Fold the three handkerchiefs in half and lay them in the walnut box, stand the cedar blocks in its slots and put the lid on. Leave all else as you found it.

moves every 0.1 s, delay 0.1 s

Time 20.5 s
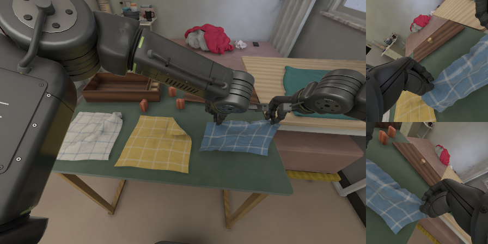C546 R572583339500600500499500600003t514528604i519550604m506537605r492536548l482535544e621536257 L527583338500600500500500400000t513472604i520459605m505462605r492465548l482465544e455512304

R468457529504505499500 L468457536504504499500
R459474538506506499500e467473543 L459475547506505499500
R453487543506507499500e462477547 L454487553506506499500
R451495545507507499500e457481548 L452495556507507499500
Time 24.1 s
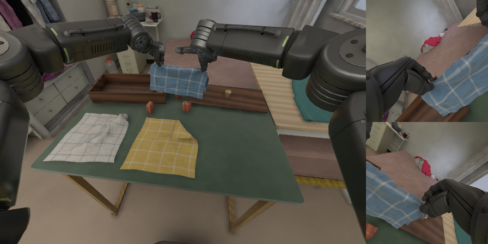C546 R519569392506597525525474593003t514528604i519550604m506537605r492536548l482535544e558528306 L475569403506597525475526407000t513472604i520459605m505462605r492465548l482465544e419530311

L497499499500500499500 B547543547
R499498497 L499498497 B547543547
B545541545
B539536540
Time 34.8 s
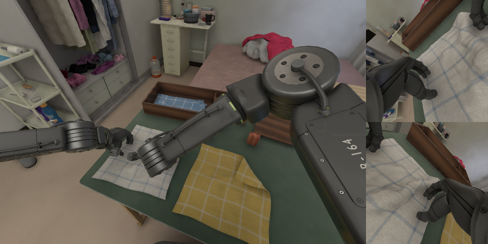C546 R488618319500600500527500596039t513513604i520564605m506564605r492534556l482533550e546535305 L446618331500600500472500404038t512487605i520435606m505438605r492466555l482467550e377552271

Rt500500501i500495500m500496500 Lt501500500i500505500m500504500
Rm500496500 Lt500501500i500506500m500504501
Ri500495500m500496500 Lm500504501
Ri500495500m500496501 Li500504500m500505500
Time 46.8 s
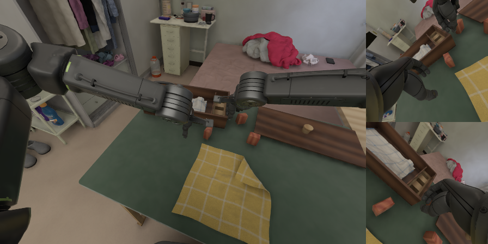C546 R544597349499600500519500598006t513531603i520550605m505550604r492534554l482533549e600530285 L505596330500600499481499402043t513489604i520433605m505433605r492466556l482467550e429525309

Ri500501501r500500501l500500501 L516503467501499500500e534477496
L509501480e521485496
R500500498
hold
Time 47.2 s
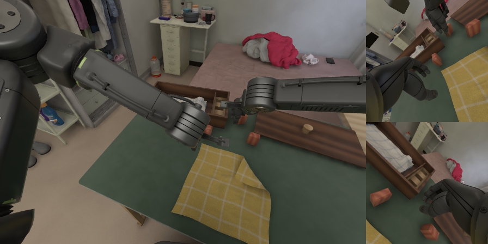C546 R546597347500600500518500598012t513527605i520551606m506552606r492534556l482533550e602531283 L509597322500600500482500402043t513489604i520433605m505433605r492466556l482467550e437518307

hold
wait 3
R498499499 L499500499
L498500500
hold
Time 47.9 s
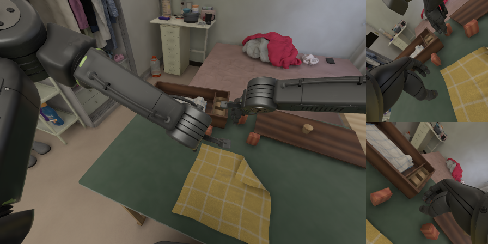C546 R546597347500600500518500598012t513527605i520551606m506552606r492534556l482533550e602530283 L509597322500600500481500402043t513489604i520433605m505433605r492466556l482467550e437518307

hold
hold
hold
B497502498
B487506491
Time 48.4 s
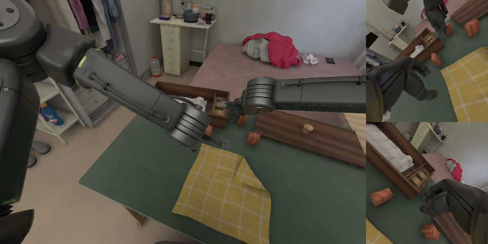C546 R546597347500600500518500598012t513527605i520551606m506552606r492534556l482533550e602530282 L509597322500600500481500402043t513489604i520433605m505433605r492466556l482467550e437518307

B473513481
B459520472
B450525466
B446527463
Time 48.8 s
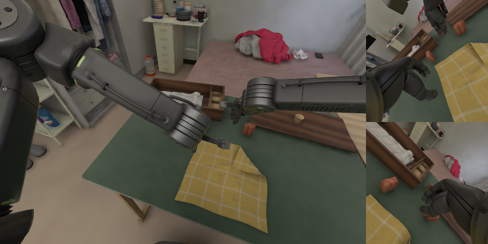C546 R546597346500600500518500598012t513527605i520551606m506552606r492534556l482533550e602530282 L508597321500600500481500402043t513489604i520433605m505433605r492466556l482467550e437518307

B447527464
B452524467
B462518474
B476512483
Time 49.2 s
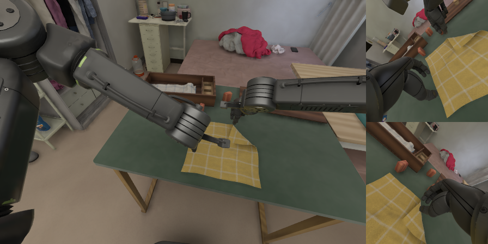C546 R546597347500600500518500598012t513527605i520551606m506552606r492534556l482533550e603531284 L509597322500600500481500402043t513489604i520433605m505433605r492466556l482467550e438518308

B490505493
hold
hold
hold
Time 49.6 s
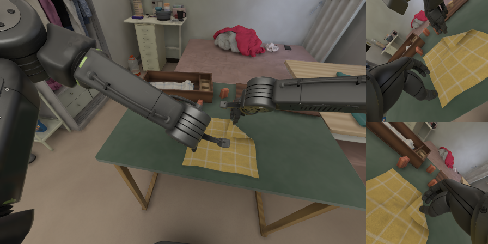C546 R546598347500600499518501598012t513527605i520551606m506552606r492534556l482533550e602531283 L509597322500600499481499402043t513489604i520433605m505433605r492466556l482467550e437518307

hold
hold
hold
hold
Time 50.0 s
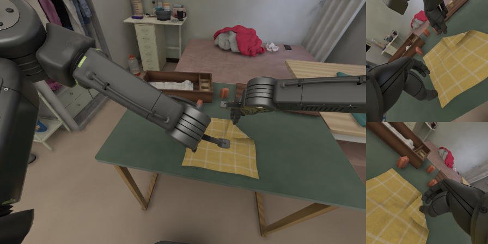C546 R546597347500600500518500598012t513527605i520551606m506552606r492534556l482533550e602531283 L509597322500600500481500402043t513489604i520433605m505433605r492466556l482467550e437518307

R500504500 L500504500
R501510500 L500510499
R502521502 L500522499
R503532504 L500533500
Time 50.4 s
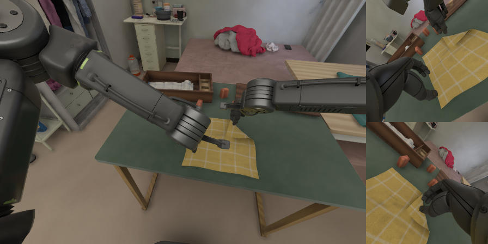C546 R546599347500600500518500598012t513527605i520551606m506552606r492534556l482533550e602532283 L509600322500600500481500402043t513489604i520433605m505433605r492466556l482467550e438520308

R504540505 L501540500
R504541505e496521510 L501540500e512526512
R503535503e496517509 L500535499e511522509
R502528501 L500528499
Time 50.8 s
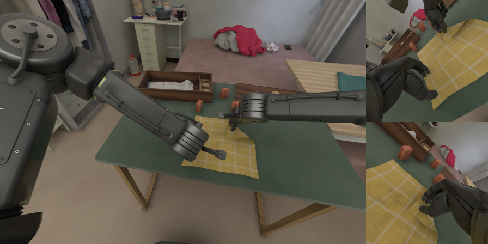C546 R548612349500600499518501598012t513527605i520551606m506552606r492534556l482533550e601538286 L509612322500600500482500402043t513489604i520433605m505433605r492466556l482467550e441528312

R500521499 L500521499
R500516499 L499516499
R499510499 L499510499
hold
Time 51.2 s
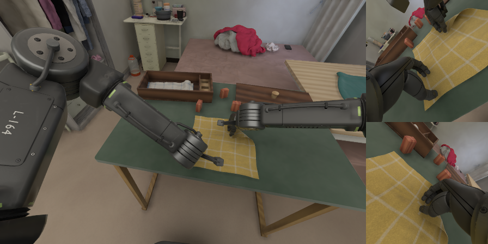C546 R548617349500600500518500598012t513527605i520551605m506551605r492534556l482533550e601541287 L509617322500600500481500402043t513489604i520433605m505433605r492466556l482467550e443532313

R500503499500501500500i500501500
hold
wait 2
R504502502
R510502505 Lt499500501m500501501
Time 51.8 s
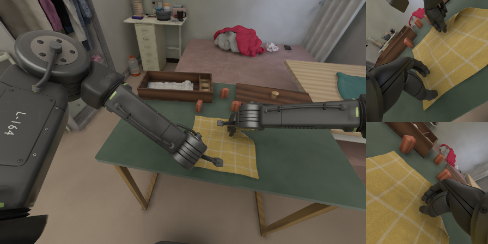C546 R548617350500600500519500598012t512527605i520551605m506551605r492534556l482533550e601541288 L509617322500600500481500402044t513489604i520433605m505432605r492466556l482467550e443532314

R519501509m499501500
R526502513
R532502516t498502499i501501500
R534502517 Lt499500500
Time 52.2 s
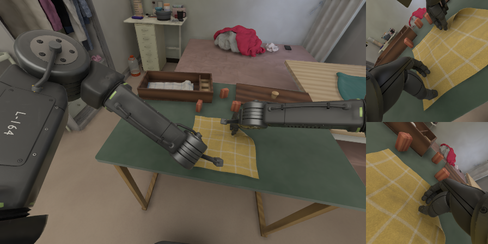C546 R553617352500600500519500598013t514526605i520551605m505552605r492534556l482533550e603542286 L509617323500600500481500402043t513489605i520433605m505433605r492466556l482467550e443532314

R535501518t497502499
R535501517m501500500e511510491
R531501515i500502501e509508492
R525501512t499500500 L499502499
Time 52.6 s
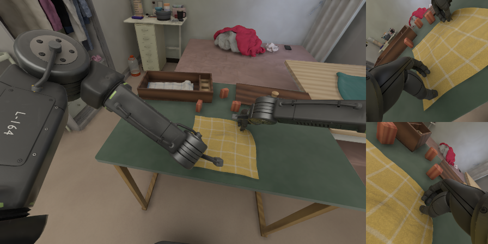C546 R563617358499600499519501598011t513528604i520550605m505552605r492534556l482533550e607544283 L509617322500600500481500402043t513489605i520433605m505433605r492466556l482467550e443532314

R516501508t500504499i499499500m500498499r500500499l500500499 Lt499500499
R509501504t500500501i499500500m499500500r500499500
Rt500499501m500500501r500499500
Ri500501500m500501501r500500501
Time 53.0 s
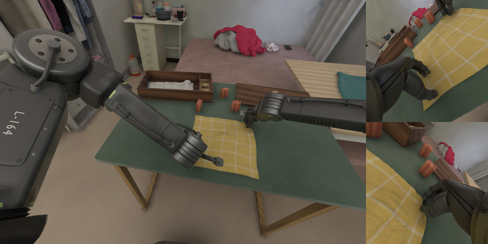C546 R568617360499600500519500598011t514528604i520551605m505551605r492533555l482533550e607544282 L509617322500600500481500402043t512489604i520433605m505433605r492466556l482467550e443532313

Rt498499500r500501500l500500501 Lm500501500
hold
R500500499 L500501499t500500501
R500495499t497499500 L500496499
R500487499 L499488499
R500470499 L499473499e492481494
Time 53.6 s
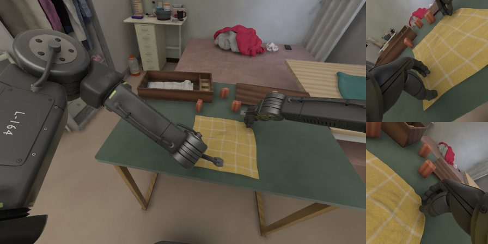C546 R568617360500600499519501598012t512527604i520552605m505552606r492534555l482533550e608543281 L509617322500600500481500402043t512489605i520433605m505433605r492466556l482467550e443531313

R499453498t500500501 L499458499m500499500e489470489
R498440495t501500500 L500444500e486462485
R496436488t501498500i500503500m500503500 L501439505e484463483
R490452471t501492499i500508500m500508499 L506450522500501500500e490474487
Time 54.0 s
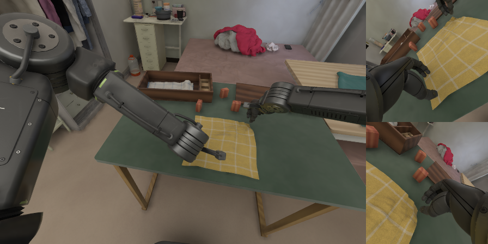C546 R568604359500600500519500598013t512527605i520552605m505552606r492534555l482533550e609537278 L509605322500600500482500402043t512489605i520433605m505433605r492466556l482467550e439521309

R484473453t501487500i500513500m500513500 L510468539
R480493442t500487500i500512500m500512500 L513488551
R481504440500501500500 L514500553
R484507450t500496500 L511506544
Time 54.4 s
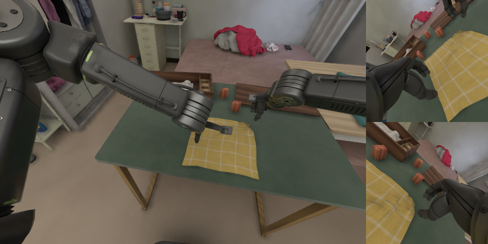C546 R564595347500600500519500598039t512514605i520565605m505565605r492534555l482533550e614535271 L512595333500600499481499402043t512489605i520433605m505433605r492466556l482467550e439520308

R488506463 L507506532
R492504478 L504505519
R495502488
hold
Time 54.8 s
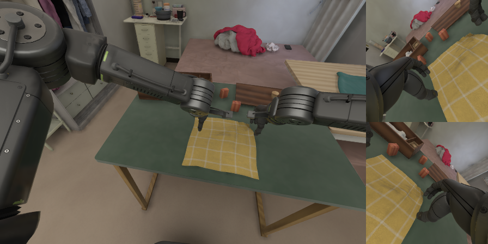C546 R560597336500600501520499598043t512511605i520567605m505567605r492534555l482533550e616536268 L515596343500600499481499402043t512489605i520433605m505433605r492466556l482467550e441523310

hold
hold
L499500499500501500500
hold
hold
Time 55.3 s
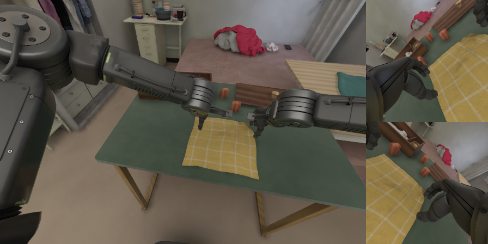C546 R560597335500600500520500598043t512511605i520567605m505567605r492534555l482533550e616536268 L515597344500600500480500402043t512489605i520433605m505433605r492466556l482467550e441524310

hold
R499504499e498498502 L499504499
R500510498 L499510499e503504502
R500522498 L499522499e506509504
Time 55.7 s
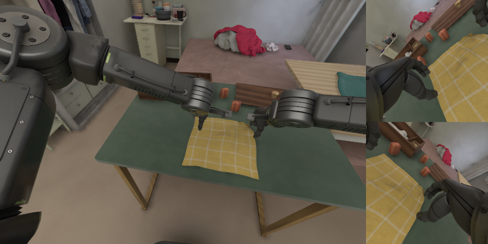C546 R560598335500600500520500598043t512511605i520567605m505567605r492534555l482533550e616536268 L515598344500600500480500402043t512489605i520433605m505433605r492466556l482467550e441524310

R501533498 L499532499
R501540497500501500500 L499539499
R501541497 L499541499e501535511
R501535498 L499536499e499535510
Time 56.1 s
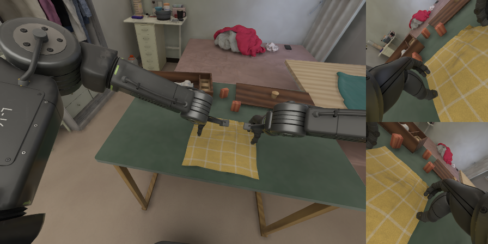C546 R561609334500600500521500598043t512511605i520567605m505567605r492534555l482533550e615540270 L515608344500600499480499402043t512489605i520433605m505433605r492466556l482467550e443530313

R500528498 L499529499
R499521499 L499521499
R499516498 L499516499
R500510499
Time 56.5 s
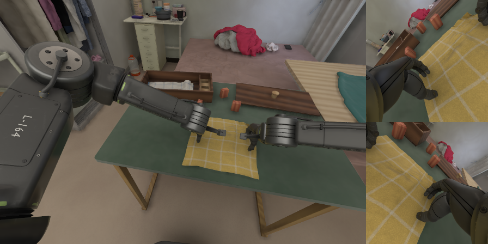C546 R561616334500600500521500598043t512511605i520567605m505567605r492534555l482533550e615544272 L515616344500600500480500402043t512489605i520433605m505433605r492466556l482467550e443537315

L499506499500501500500
hold
Lt501500499
hold
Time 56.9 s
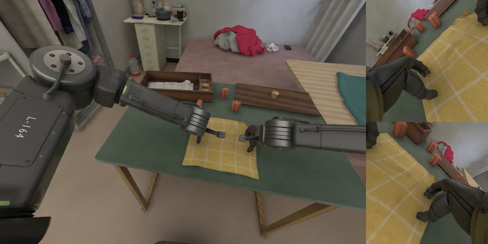C546 R561617335500600500521500598043t512511605i520567605m505567605r492534555l482533550e615544272 L515617344500600500479500402044t513489604i520433605m505432605r492466556l482467550e443538315

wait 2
L499502499
Rt500504500i500497500m500498500 Lt500497500i500503500m500502500
Rt500506500i500495500m500495500 L499501499t500495500i500505500m500505500
hold
Ri500495500m500495500 Lt500495500
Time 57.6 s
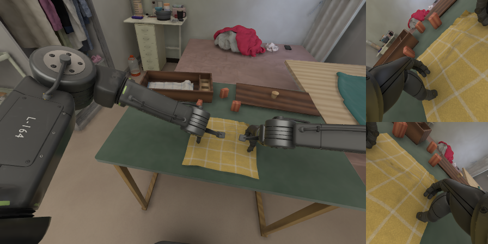C546 R561617335500600500521500598040t512511605i520564605m505565605r492534555l482533550e615544272 L515617344500600500479500402040t513486604i520434605m505435605r492466556l482467550e443538315

Rt500501500i500495500m500495500 Li500505500m500504500
Ri500495500 Lt500497500m500504500
Ri500495500m500495500 Lt500497500m500504500
Ri500494500m500495500 Lt500497500i500505500m500504500
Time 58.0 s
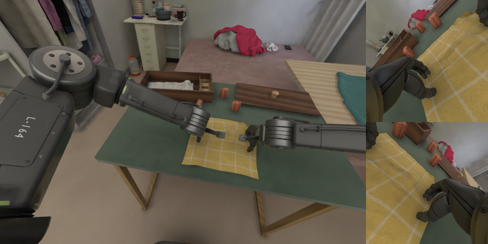C546 R561617335499600500521500598037t512511605i520561606m505560605r492534555l482533550e615544272 L515617344500600500479500402033t513483604i520435605m505440605r492466556l482467550e443538315

Ri500494500m500495500 Lt500497500m500504500
R499502498i500498500m500495500 Lt500497500m500504500
Rm500495500 Lt500497500i500506499m500504500
R499502498m500495500 Lt500497500m500504500
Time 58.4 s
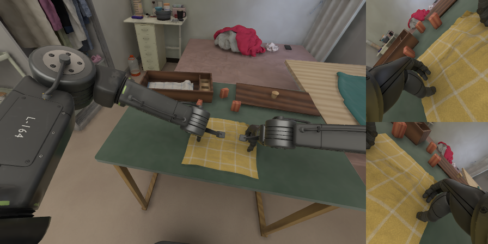C546 R561617335500600501521499598032t512512605i520560606m505554605r492534555l482533550e615544272 L515617344500600500479500402027t513480604i520435606m505445605r492466556l482467550e443538315

Ri500498499m500495500 Lt500497500m500504500
Rm500495500 L499501499500500500500t500497500i500504500m500504500
Rm500495500 Lt500496500i500504500m500504500
Rm500495500 Lm500504500
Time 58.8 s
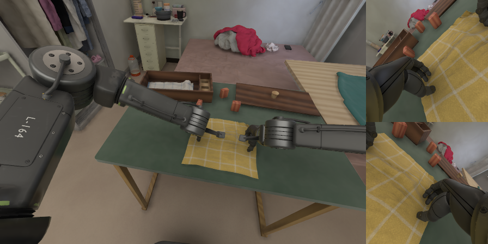C546 R561617335500600501521500598028t512513605i520559605m505548605r492534555l482533550e615544272 L515617344500600500479500402020t513478604i520441605m505449605r492466556l482467550e443538315

Rm500495500 Lt500495500i500504500m500505500
Ri500501500m500495500 Lt500495500i500504500m500505500
Rm500495500 Lt500494500i500504500m500505500
Rm500495500 Lt500498499i500504500m500505500
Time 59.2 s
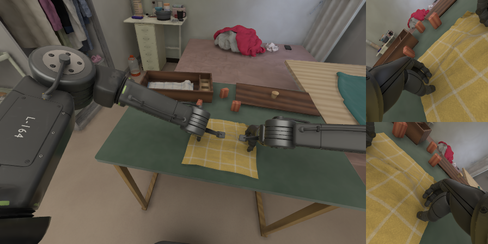C546 R561617335500600500521500598025t512513605i520559605m505542605r492534555l482533550e615544272 L515617344500600500479500402014t513477605i520446605m505455605r492466556l482467550e443538315

Rt501507499i500498500m500499499l501500499 Li500504500m500505500
Rt501512498i499496499m500498498r500500498l501500498 Li500504500m500505500
Rt501512499 L500502500i500505500
Ri500495499r500500498l501500498 Li500505500
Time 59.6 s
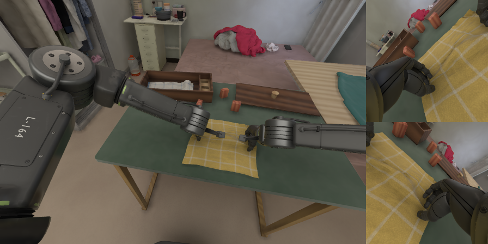C546 R561617335500600500521500598016t513520604i520558605m505539604r492534554l482533549e615544272 L515617344500600500479500402008t513475604i520450605m505460605r492466556l482467550e443538315

Ri500496500m499499500r500500498l501500498 Li500505500m500499500
Rt500504499i500496500m499498500r500500498 L499502498i499506500
Rt500504499m500497500r500500498l500500498 Li499503500m500501500
Ri500497500r500500498l500500498 Lt500494499i499503498m500504499r500500499l500500499
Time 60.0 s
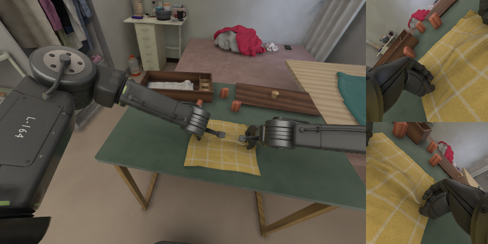C546 R561617335500600500521500598009t513525603i520554605m505537604r492534552l483533547e615544272 L515617345500600500479500402005t513475604i520454606m505460605r492466556l482467550e443538315

Rt500503500i500497500m500497500r500500498 Lt501491498i499505497m499505498r500500497l500500498
Rt500504500i500497500r500500498l500501499
Rr500501498l500501499 Ll501500498
Rt500505499i499497500 Lt500495499r500500498l501500498
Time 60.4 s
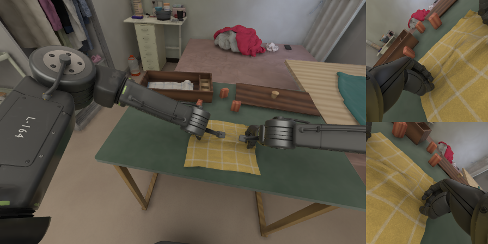C546 R561617335500600500521500598005t513526604i520551605m505536605r492534550l482533545e615544272 L515617344500600500479500402000t513471604i520457604m504463605r492466553l482467548e443538315

Ri500497500l500501499 Lr500500498
Rr499501499 Lr500500498l500500498
Rt500505499 Lr500500498l500500498
L499501499r500500498
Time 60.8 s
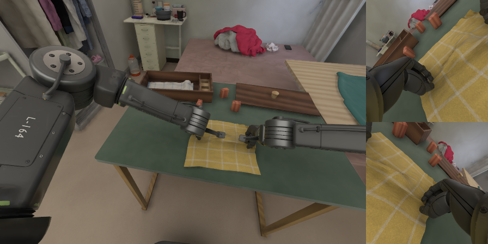C546 R561617335500600500521500598003t513526604i520548605m505536605r491535548l482534544e615544272 L515617344500600500479500402000t513471604i520457604m504463605r492466550l483467545e443538315

R500497499 L499497499l500499499
R500491499t500506499 L499491499r499499499
R500482499e500489497 L499482499i499502500l500499499
R499474499i500499500 L499474499
R499473498m499497498 L499474499t500496499r500499499
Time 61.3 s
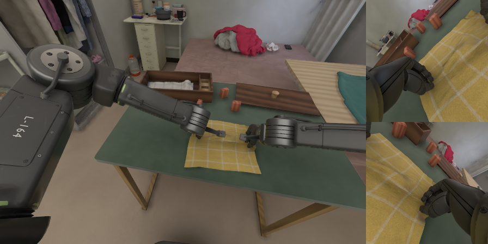C546 R561614334500600500521500598002t513528604i520548605m505537605r491535548l482534544e615542271 L515614344500600500479500402000t514470603i519458604m504463605r491466549l482466544e442536314

R499478499 L499478499
R499485499t500505499i499499500 L499486500r500499499
Li500501499
hold
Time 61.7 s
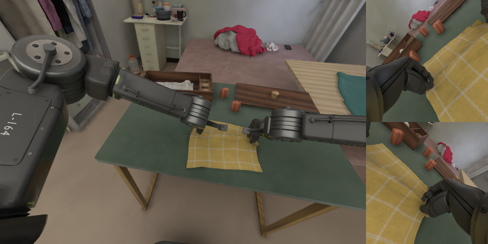C546 R561608334500600500521500598001t513529604i519547605m505537605r491535548l482534544e616540270 L515608344500600500479500402000t514468603i519458605m504464604r492465548l482466544e441533313

L499498499m501498499
Li500501500
Lt499497499
Lt499501500i500500501m500498500
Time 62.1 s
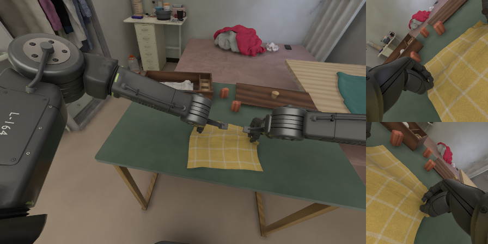C546 R561608334500600500521500598000t513529604i519546605m505537605r491535548l482534544e616540269 L515608344500600500479500402000t514467603i519458604m505462604r491465548l482466544e441533313

Lr500500501l500500501
hold
L499501499t499505501i501494501m500493502r500500501
L499502498t499513501i501483501m501481502r500500503l500501503e502499500
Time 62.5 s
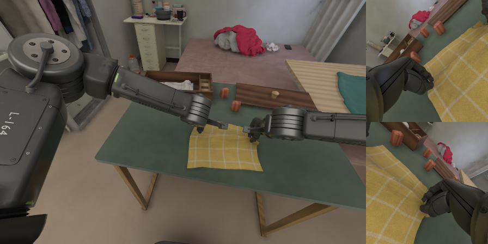C546 R561608334500600500521500598000t513529604i519546605m505537605r491535548l482534544e616540269 L515608344500600500479500402000t513469603i520457605m505459604r492465549l482466545e441533313

L499503498t499518501i501480500m500478501r500500504
L499504497t500515501i500481500m500480500
L499504497t500509500i499489499l500500501
L499504497r500500502l500500501
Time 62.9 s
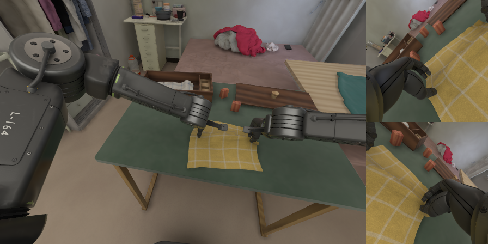C546 R561608334500600500521500598000t513529604i519546605m505537605r491535548l482534544e616540269 L515609344500600500479500402040t513487605i520435606m505434605r492465553l482467548e441533313

L499504498l500500501
L499504498l501500501
L499504498r500501501l501500501
R499500499 L498505498
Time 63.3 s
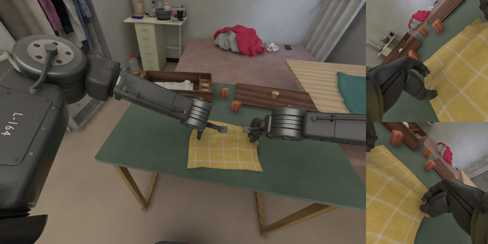C546 R561608334500600500521500598000t513529604i519546605m505537605r491535548l482534544e616540269 L515610343500600500479500402043t513488604i519433605m505433605r492465555l482467549e441534314

R499504499 L498507498l500500501
R499508499 L498509498
R499513500 L499512498
R499516500 L499514499
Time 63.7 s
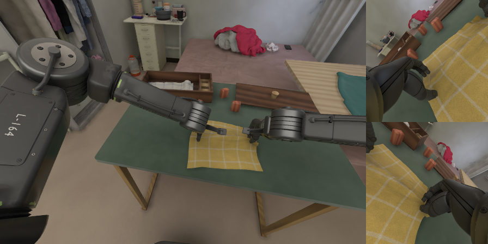C546 R561610334500600500521500598000t513529604i519546605m505537605r491535548l482534544e616541270 L515613343500600500479500402043t513488604i519433605m505433605r492466555l482467550e442535314

R499518499 L499514499
R499516499 L499513499
R499511499 L499509499
R499506499
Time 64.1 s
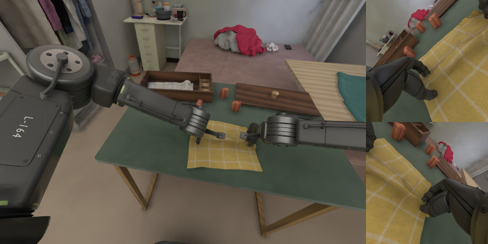C546 R561615334500600500521500598000t513529604i519546605m505537605r491535548l482534544e615543271 L515617343500600500479500402043t513488604i519433605m505433605r492466555l482467550e442538315

hold
hold
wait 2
Lt500497500i500502500m500502500
Lt500495500i500505500m500505500
